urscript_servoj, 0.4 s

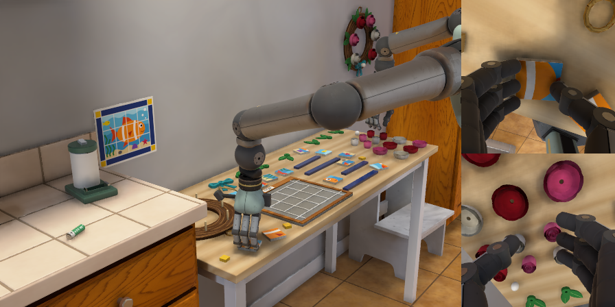R joints 101 33 -128 61 -64 23 40, 654 -361 825, 1 1 -100, 15 99 1, 39, tips 0 -29 145, 23 27 146, 0 27 146, -23 27 146. L joints 53 81 -71 89 -71 -5 -145, 416 564 744, 2 -1 -100, 49 -87 1, 31, tips 0 22 145, 23 -26 146, 0 -26 146, -23 -26 146. Torso joints 672. Base. Camera -526 1436 1410, 72 -62 -32, -66 -75 -3
servoj([1.7631, 0.5705, -2.2332, 1.0700, -1.1248, 0.4005, 0.6930]) # right
rq_move(177) # right
set_thumb([0.000, -0.029, 0.145]) # right
set_index([0.023, 0.027, 0.146]) # right
set_middle([0.000, 0.027, 0.146]) # right
set_ring([-0.023, 0.027, 0.146]) # right
servoj([0.9265, 1.4218, -1.2474, 1.5508, -1.2322, -0.0794, -2.5338]) # left
rq_move(193) # left
set_thumb([0.000, 0.022, 0.145]) # left
set_index([0.023, -0.026, 0.146]) # left
set_middle([0.000, -0.026, 0.146]) # left
set_ring([-0.023, -0.026, 0.146]) # left
set_torso([0.672])
set_base([0.000, 0.000, 0.0000])

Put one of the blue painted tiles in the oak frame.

servoj([1.7640, 0.5718, -2.2329, 1.0718, -1.1250, 0.4000, 0.6931]) # right
set_thumb([0.000, -0.030, 0.145]) # right
set_index([0.023, 0.028, 0.146]) # right
set_middle([0.000, 0.028, 0.146]) # right
set_ring([-0.023, 0.028, 0.146]) # right
servoj([0.9388, 1.4328, -1.2363, 1.5666, -1.2570, -0.0762, -2.5277]) # left
rq_move(223) # left
set_thumb([0.000, 0.008, 0.140]) # left
set_index([0.023, -0.021, 0.145]) # left
set_middle([0.000, -0.022, 0.145]) # left
set_ring([-0.023, -0.021, 0.145]) # left
set_base([0.000, 0.000, 0.0001])
